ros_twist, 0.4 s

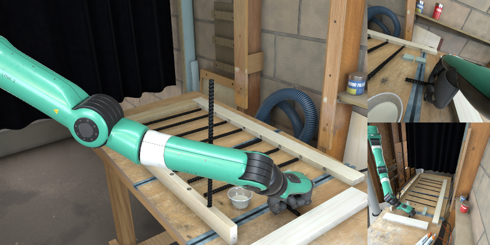R 208 -784 881, 29 5 -95, 53 -84 12, 0, tips 24 43 133, 27 70 135, 8 54 92. Camera -645 -738 1513, 88 23 -41, 22 -97 -7

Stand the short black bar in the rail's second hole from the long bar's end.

twist: {linear: {x: -0.001, y: 0.000, z: 0.070}, angular: {x: 0.00, y: 0.00, z: 0.00}}
gripper: {position: 0.000}
thumb: {thumb_x: 0.000, thumb_y: 0.003, thumb_z: 0.000}
index: {index_x: 0.001, index_y: -0.004, index_z: 0.001}
middle: {middle_x: 0.000, middle_y: 0.000, middle_z: -0.013}
